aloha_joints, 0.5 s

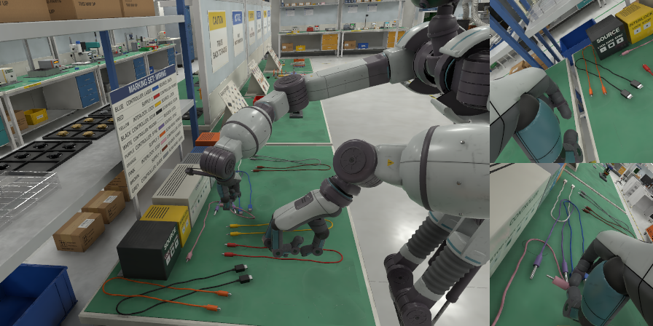R joints 96 0 -101 64 75 -111 164, 716 78 54, -2 0 -100, -16 -99 0, 0, tips 24 47 133, 28 66 135, 9 55 83. L joints 109 102 -104 132 51 -54 53, 491 494 188, 1 1 -100, -99 -17 -1, 10, tips 24 -37 133, 26 -80 136, 9 -54 93. Torso joints 512. Base. Camera 488 1093 675, 15 -90 -40, -99 -14 -5
[1.895, 1.779, -1.814, 2.305, 0.889, -0.936, 0.922, 0.08, 0.024, -0.037, 0.133, 0.026, -0.080, 0.136, 0.009, -0.054, 0.093, 1.677, 0.006, -1.755, 1.122, 1.301, -1.944, 2.870, 0.00, 0.024, 0.047, 0.133, 0.028, 0.066, 0.135, 0.009, 0.055, 0.083, 0.512, 0.000, 0.000, 0.000]

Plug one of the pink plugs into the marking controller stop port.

[1.895, 1.778, -1.814, 2.304, 0.889, -0.936, 0.922, 0.08, 0.024, -0.036, 0.133, 0.026, -0.080, 0.135, 0.008, -0.054, 0.093, 1.682, 0.000, -1.766, 1.100, 1.273, -1.921, 2.827, 0.00, 0.024, 0.050, 0.132, 0.029, 0.064, 0.133, 0.009, 0.055, 0.083, 0.512, 0.000, 0.000, 0.000]
